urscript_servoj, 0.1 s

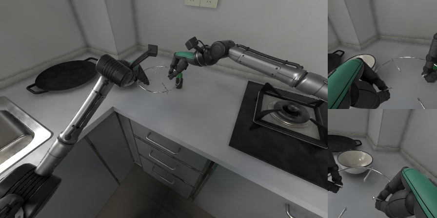R joints 91 36 -81 77 92 -37 21, 671 -28 122, 0 50 -87, 91 36 20, 0, tips 13 39 125, 17 48 125, 6 45 63, -10 43 56, -22 41 51. L joints 48 19 -32 107 9 -79 66, 630 70 121, 34 -38 -86, -91 -36 -20, 0, tips 15 -40 125, 17 -50 125, 6 -44 66, -10 -42 59, -21 -41 53. Torso joints 193. Base. Head 0 35. Camera 170 0 432, 70 0 -71, 0 -100 0
servoj([1.5897, 0.6200, -1.4111, 1.3478, 1.6005, -0.6461, 0.3669]) # right
rq_move(255) # right
set_thumb([0.013, 0.039, 0.125]) # right
set_index([0.017, 0.048, 0.125]) # right
set_middle([0.006, 0.045, 0.063]) # right
set_ring([-0.010, 0.043, 0.056]) # right
set_little([-0.022, 0.041, 0.051]) # right
servoj([0.8322, 0.3263, -0.5528, 1.8743, 0.1602, -1.3806, 1.1463]) # left
rq_move(255) # left
set_thumb([0.015, -0.040, 0.125]) # left
set_index([0.017, -0.050, 0.125]) # left
set_middle([0.006, -0.044, 0.066]) # left
set_ring([-0.010, -0.042, 0.059]) # left
set_little([-0.021, -0.041, 0.053]) # left
set_torso([0.193])
set_base([0.000, 0.000, 0.0000])
set_head([0.0001, 0.6041])

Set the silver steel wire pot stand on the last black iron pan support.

servoj([1.5870, 0.6271, -1.4074, 1.3509, 1.6064, -0.6460, 0.3606]) # right
set_thumb([0.016, 0.051, 0.121]) # right
set_index([0.019, 0.039, 0.121]) # right
set_little([-0.021, 0.042, 0.051]) # right
servoj([0.8365, 0.3212, -0.5585, 1.8707, 0.1559, -1.3836, 1.1466]) # left
set_thumb([0.015, -0.045, 0.123]) # left
set_index([0.018, -0.045, 0.124]) # left
set_middle([0.006, -0.044, 0.067]) # left
set_ring([-0.010, -0.042, 0.060]) # left
set_little([-0.021, -0.041, 0.054]) # left
set_base([0.000, -0.004, -0.0101])
set_head([-0.0006, 0.6031])
